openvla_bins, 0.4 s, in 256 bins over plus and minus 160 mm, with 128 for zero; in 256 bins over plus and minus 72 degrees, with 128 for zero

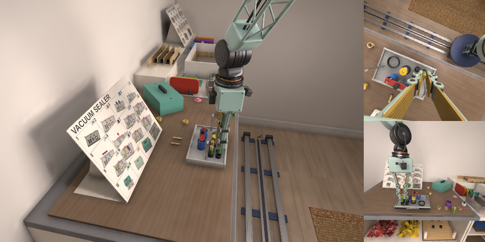R 146 78 922, -2 84 54, 6 54 -84, 13. Base. Camera 674, 2 -84 -55

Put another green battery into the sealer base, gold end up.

128 132 130 128 128 128 14 128 128 128
